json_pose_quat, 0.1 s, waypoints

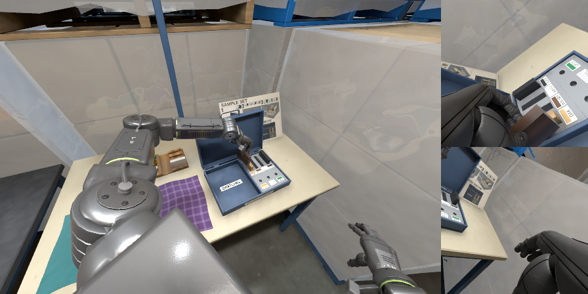R 447 -140 1003, 37 11 -92, 87 31 39, 81, tips 13 -10 103, 18 89 104, 3 90 105, -11 90 102, -24 88 86. L 552 314 973, -1 0 -100, -98 20 1, 11, tips 13 -28 104, 20 -52 105, 5 -52 105, -9 -35 47, -18 -35 43. Base. Head 43 44. Camera 113 58 1492, 52 49 -70, 69 -73 0
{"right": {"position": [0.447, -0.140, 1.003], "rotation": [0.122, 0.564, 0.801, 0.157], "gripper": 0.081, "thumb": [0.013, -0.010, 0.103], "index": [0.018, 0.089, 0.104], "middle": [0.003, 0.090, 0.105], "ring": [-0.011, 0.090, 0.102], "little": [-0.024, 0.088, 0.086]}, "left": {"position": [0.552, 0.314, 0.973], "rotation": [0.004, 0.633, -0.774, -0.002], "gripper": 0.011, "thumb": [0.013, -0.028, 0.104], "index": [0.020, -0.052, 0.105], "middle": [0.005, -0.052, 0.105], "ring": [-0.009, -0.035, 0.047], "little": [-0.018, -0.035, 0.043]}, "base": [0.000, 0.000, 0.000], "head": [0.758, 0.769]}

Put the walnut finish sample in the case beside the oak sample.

{"right": {"rotation": [0.128, 0.563, 0.801, 0.159]}, "left": {"position": [0.618, 0.289, 0.931], "rotation": [0.001, 0.563, -0.826, -0.002], "gripper": 0.000, "thumb": [0.015, -0.045, 0.097], "index": [0.018, -0.044, 0.102], "middle": [0.005, -0.044, 0.102], "ring": [-0.008, -0.034, 0.047], "little": [-0.018, -0.034, 0.044]}, "head": [0.748, 0.773]}
